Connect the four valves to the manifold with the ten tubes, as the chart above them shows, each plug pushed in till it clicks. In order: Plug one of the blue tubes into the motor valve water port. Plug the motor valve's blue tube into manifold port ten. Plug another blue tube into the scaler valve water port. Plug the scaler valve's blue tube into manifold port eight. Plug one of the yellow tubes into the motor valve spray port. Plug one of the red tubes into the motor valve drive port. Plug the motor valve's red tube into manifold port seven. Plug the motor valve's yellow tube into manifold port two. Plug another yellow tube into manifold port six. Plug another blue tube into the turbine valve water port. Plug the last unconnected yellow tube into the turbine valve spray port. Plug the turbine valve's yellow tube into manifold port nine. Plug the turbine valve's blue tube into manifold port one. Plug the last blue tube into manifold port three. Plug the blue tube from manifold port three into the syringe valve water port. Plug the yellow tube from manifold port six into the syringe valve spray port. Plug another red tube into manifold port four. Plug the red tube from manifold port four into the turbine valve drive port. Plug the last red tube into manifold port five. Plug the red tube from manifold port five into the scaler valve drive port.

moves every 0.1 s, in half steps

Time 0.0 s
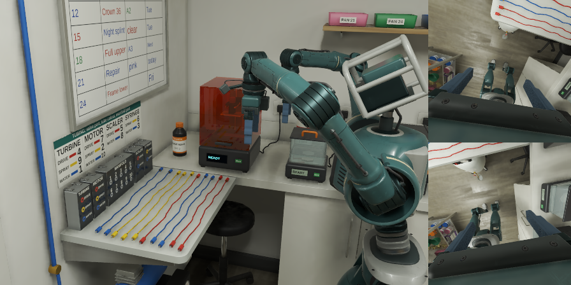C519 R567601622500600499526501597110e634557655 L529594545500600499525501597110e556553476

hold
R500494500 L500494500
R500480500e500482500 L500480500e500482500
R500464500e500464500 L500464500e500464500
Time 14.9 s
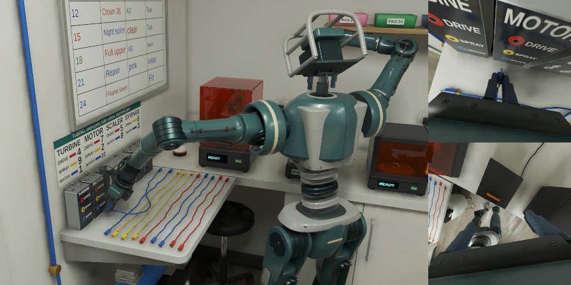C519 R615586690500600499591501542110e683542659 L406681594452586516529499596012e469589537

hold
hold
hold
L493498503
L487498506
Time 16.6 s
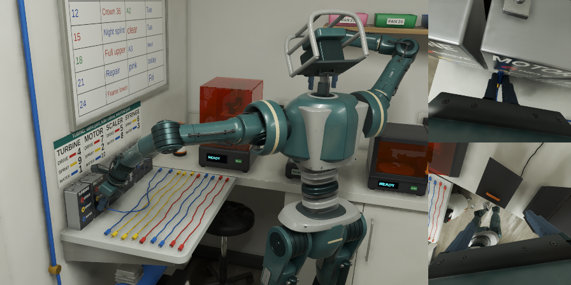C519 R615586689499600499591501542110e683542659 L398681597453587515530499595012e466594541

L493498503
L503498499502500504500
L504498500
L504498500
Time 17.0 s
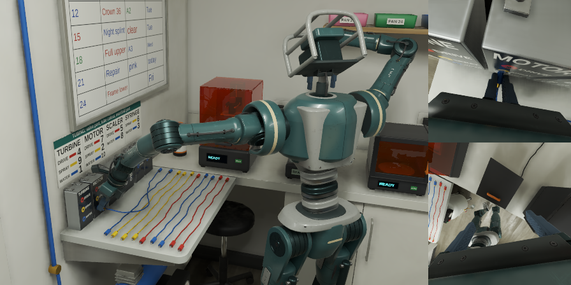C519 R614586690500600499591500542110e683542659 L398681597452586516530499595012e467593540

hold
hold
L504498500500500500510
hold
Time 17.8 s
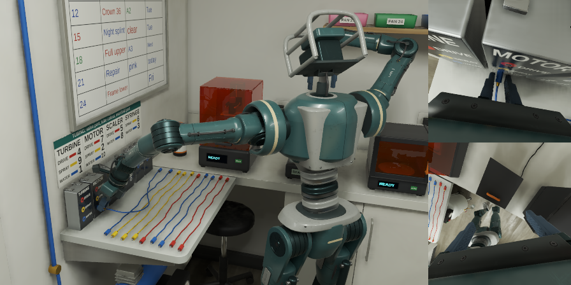C519 R615586689500600499591501542110e683542659 L399681597452586516530499595022e467592540

L539458500500508500500
L561456535500524500500
L574468575500540500500
L577480600500548500500
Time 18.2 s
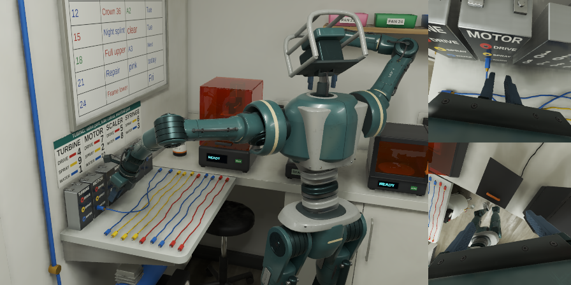C519 R615586689500600499591501542110e683542659 L411673604454586524545499589022e470587535

L572486609498548499500
L565490617499550497500
L555494622501550498500
L544498625500550500500
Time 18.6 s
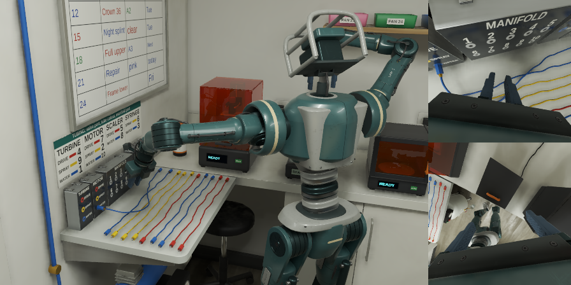C519 R615586689500600499591501542110e683542659 L425670628466586538574500568022e466594541

L539500629500550500500
L538502630500550500500
L536500629500550500500e482552587
L536500629500550500500
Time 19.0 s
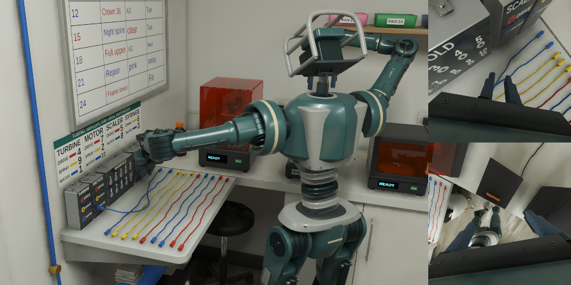C519 R615586689500600499591501542110e683542659 L433670655481586547593500537022e461607558

L534500626502548501500
L534508621500548500500
L532508617500546500500
L530512612500544500500
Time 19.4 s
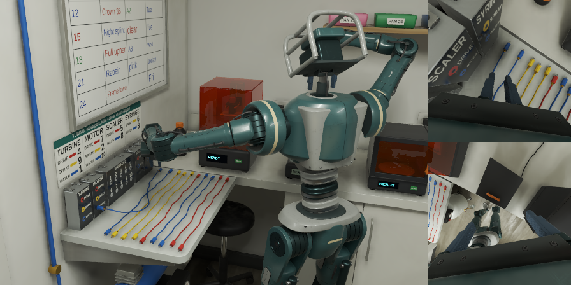C519 R615586689500600499591501542110e683542659 L440671682499586551600500503022e462616582

L527514605502538501500
L520522587502524501500
L510528565
L502524536
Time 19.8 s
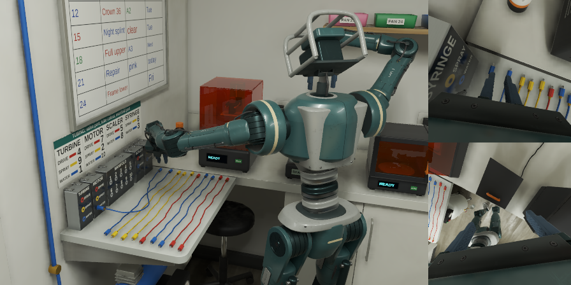C519 R615586690500600499591501542110e683542659 L444675699509586550599500484022e468620603

L498512515
hold
hold
hold
L500500500
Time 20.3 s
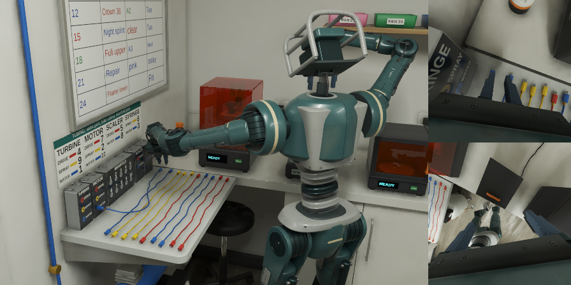C519 R615586690500600499591501542110e683542659 L444677702508586551599501484022e470621606

L500502500500498500509
L495508501500486500500
L488516504500472500500
L485520505500464500500
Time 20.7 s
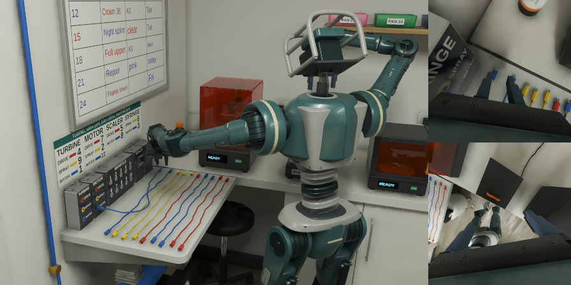C519 R615586689500600499591501542110e683542659 L443679703501586551600500498031e470621606

L487520506500464500500
L488520504500464500500
L489522503500466500500e503500507
L492526502500478500500
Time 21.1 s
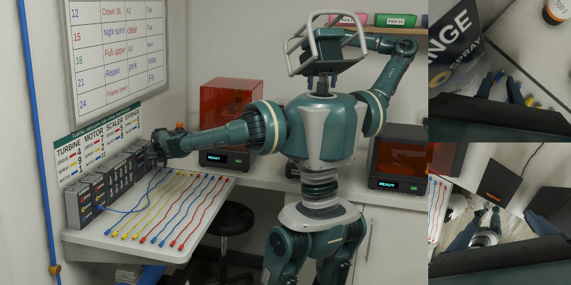C519 R615586689500600499591501542110e683542659 L440684704489586550597500522031e471622606

L496526502502490501500
L500524500
L498516499
hold
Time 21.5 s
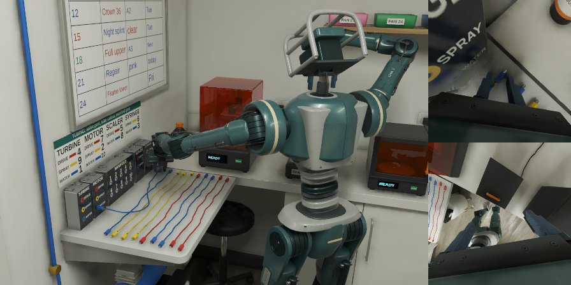C519 R615586689500600499591501542110e683542659 L440687704488586550597500525031e472624607

L500504500
L500504500497500501500
hold
hold
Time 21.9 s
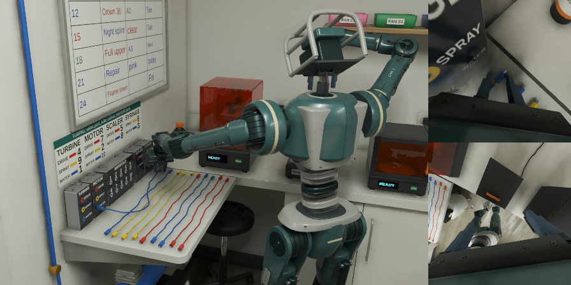C519 R615586689500600499591501542110e683542659 L440687704487586550597500525031e472624608

L500502500
L500500500500500500469
hold
hold
hold
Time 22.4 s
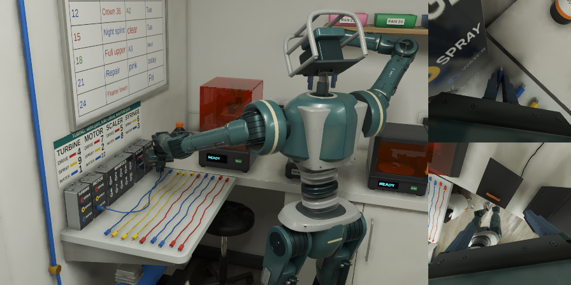C519 R615586689500600499591501542110e683542659 L440687704487586550597500525012e472624607

hold
hold
L500494500
L499470497500496500500
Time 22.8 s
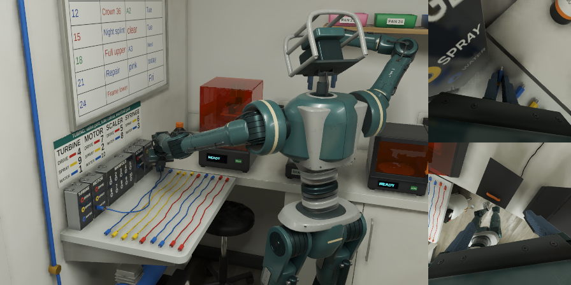C519 R615586690500600499591501542110e683542659 L440687704487586549597500525012e472623607

L501438491500488500500
L507412469500472500500
L513402444500456500500
L510404422500448500500
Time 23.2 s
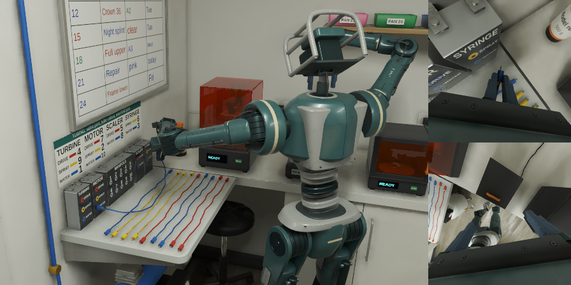C519 R615586689500600499591501542110e683542659 L442668696476586546588500547012e465617598

L504418404500444500500
L492450385500442500500e475466417
L481484374499442497500
L466518379499444497500
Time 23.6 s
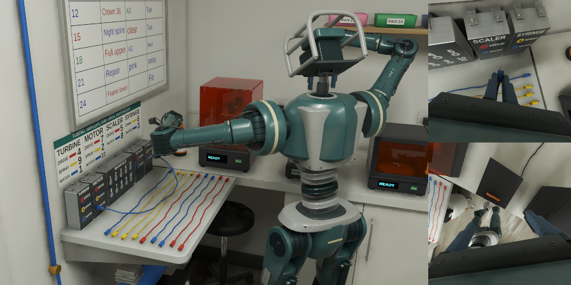C519 R615586689500600499591501542110e683543659 L439659671460586533562499578012e460610580

L456544394498448499500
L450566416500450500500
L450576439500454500500
L456570469500470500500
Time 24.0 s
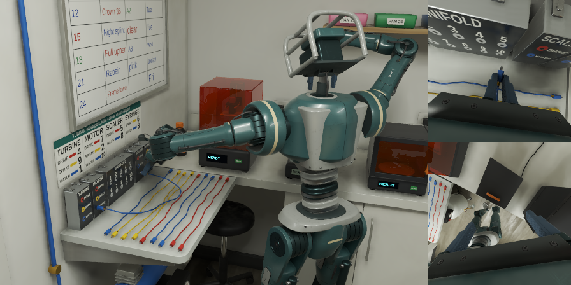C519 R615586689500600499591501542110e683542659 L429673656452586518532498595012e460612572

L466556494500488500500
L476532504
L487512506
L493500503
